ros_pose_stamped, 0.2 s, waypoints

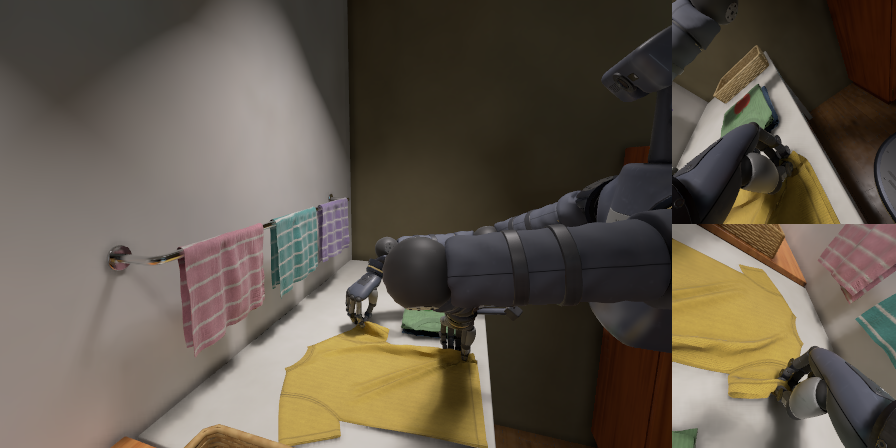R 629 -154 38, 0 0 -100, 50 86 0, 0, tips 17 46 120, 22 60 125, 4 58 124, -12 54 122, -28 55 109. L 355 -102 20, 0 -3 -100, -11 99 -3, 0, tips 18 -47 121, 23 -59 126, 4 -55 124, -12 -52 121, -28 -54 109. Base. Camera 313 712 492, 41 -89 -18, -91 -41 -3
right_pose: {position: {x: 0.6291, y: -0.1544, z: 0.0380}, orientation: {x: 0.260, y: 0.966, z: 0.000, w: 0.000}}
right_gripper: {position: 0.0000}
right_thumb: {thumb_x: 0.0172, thumb_y: 0.0464, thumb_z: 0.1201}
right_index: {index_x: 0.0219, index_y: 0.0599, index_z: 0.1254}
right_middle: {middle_x: 0.0039, middle_y: 0.0576, middle_z: 0.1243}
right_ring: {ring_x: -0.0122, ring_y: 0.0535, ring_z: 0.1218}
right_little: {little_x: -0.0278, little_y: 0.0554, little_z: 0.1094}
left_pose: {position: {x: 0.3555, y: -0.1024, z: 0.0196}, orientation: {x: -0.053, y: 0.999, z: -0.014, w: 0.002}}
left_gripper: {position: 0.0000}
left_thumb: {thumb_x: 0.0179, thumb_y: -0.0466, thumb_z: 0.1210}
left_index: {index_x: 0.0235, index_y: -0.0586, index_z: 0.1261}
left_middle: {middle_x: 0.0040, middle_y: -0.0546, middle_z: 0.1237}
left_ring: {ring_x: -0.0123, ring_y: -0.0516, ring_z: 0.1215}
left_little: {little_x: -0.0281, little_y: -0.0536, little_z: 0.1090}
base: {forward: 0.0000, left: 0.0000, turn_left: 0.000}

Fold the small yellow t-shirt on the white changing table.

right_pose: {position: {x: 0.6333, y: -0.1405, z: 0.0598}, orientation: {x: 0.260, y: 0.966, z: 0.000, w: 0.000}}
right_thumb: {thumb_x: 0.0182, thumb_y: 0.0641, thumb_z: 0.1111}
right_index: {index_x: 0.0202, index_y: 0.0433, index_z: 0.1190}
right_middle: {middle_x: 0.0044, middle_y: 0.0508, middle_z: 0.1213}
right_ring: {ring_x: -0.0122, ring_y: 0.0542, ring_z: 0.1218}
right_little: {little_x: -0.0277, little_y: 0.0554, little_z: 0.1094}
left_pose: {position: {x: 0.3556, y: -0.1019, z: 0.0255}, orientation: {x: -0.053, y: 0.998, z: -0.027, w: 0.001}}
left_thumb: {thumb_x: 0.0189, thumb_y: -0.0666, thumb_z: 0.1110}
left_index: {index_x: 0.0201, index_y: -0.0395, index_z: 0.1181}
left_middle: {middle_x: 0.0048, middle_y: -0.0499, middle_z: 0.1211}
left_ring: {ring_x: -0.0123, ring_y: -0.0506, ring_z: 0.1215}
left_little: {little_x: -0.0271, little_y: -0.0526, little_z: 0.1090}
